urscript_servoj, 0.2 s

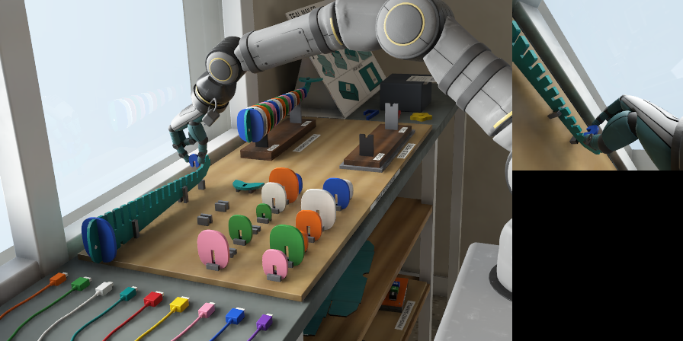R joints 22 45 19 64 -28 36 0, 667 -129 80, 0 -24 -97, 100 0 0, 7, tips 13 26 105, 13 54 106, 5 38 53. Torso joints 517. Base. Camera 52 847 457, 42 -84 -34, -90 -43 -6
servoj([0.3835, 0.7823, 0.3310, 1.1194, -0.4948, 0.6225, 0.0041])
rq_move(232)
set_thumb([0.013, 0.026, 0.105])
set_index([0.013, 0.054, 0.106])
set_middle([0.005, 0.038, 0.053])
set_torso([0.517])
set_base([0.000, 0.000, 0.0000])

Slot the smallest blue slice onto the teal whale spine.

servoj([0.3857, 0.7820, 0.3248, 1.1519, -0.4997, 0.5794, 0.0125])
rq_move(255)
set_thumb([0.014, 0.039, 0.101])
set_index([0.015, 0.041, 0.102])
set_base([0.000, 0.000, -0.0001])
